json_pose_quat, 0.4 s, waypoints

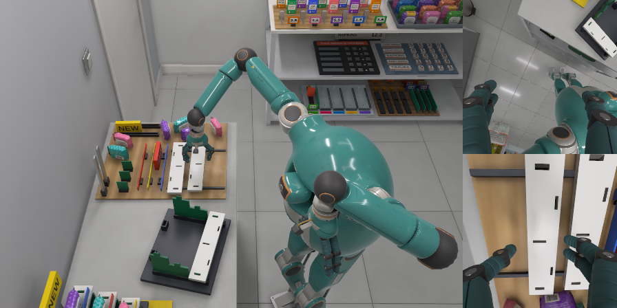R 325 -486 73, 3 -1 -100, 93 -36 3, 73, tips 0 -45 145, 12 45 146, -12 44 147. L 279 323 522, 0 0 -100, 0 -100 0, 126, tips 0 75 145, 12 -74 147, -12 -74 147. Base. Camera 721 831 1543, -26 -63 -73, -92 40 -1
{"right": {"position": [0.325, -0.486, 0.073], "rotation": [0.012, 0.825, 0.565, 0.010], "gripper": 0.073, "thumb": [0.000, -0.045, 0.145], "index": [0.012, 0.045, 0.146], "middle": [-0.012, 0.044, 0.147]}, "left": {"position": [0.279, 0.323, 0.522], "rotation": [0.001, 1.000, -0.001, 0.000], "gripper": 0.126, "thumb": [0.000, 0.075, 0.145], "index": [0.012, -0.074, 0.147], "middle": [-0.012, -0.074, 0.147]}, "base": [0.000, 0.000, 0.000]}

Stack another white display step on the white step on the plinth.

{"right": {"position": [0.323, -0.497, 0.054], "rotation": [0.016, 0.844, 0.536, 0.011], "thumb": [0.000, -0.046, 0.145]}}
